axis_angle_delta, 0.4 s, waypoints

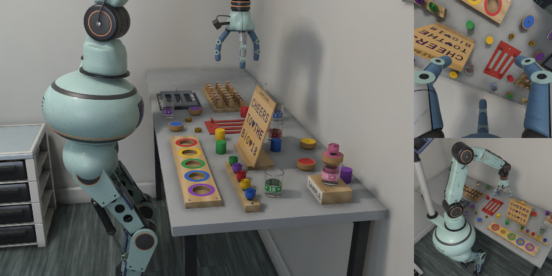R 383 -155 277, 0 0 -100, 7 100 0, 125, tips 0 -70 147, 61 35 147, -61 35 147. Base. Camera 41 -1601 594, 15 92 -37, 99 -16 1

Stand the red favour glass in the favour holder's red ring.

position: 5.2 -0.9 -1.3; rotation: 0.02 -0.01 -1.00 15.4; gripper: 9.8; thumb: 0.0 1.0 0.0; index: -1.5 -0.9 0.0; middle: 1.5 -0.9 0.0
base: 0.0 0.0 0.0
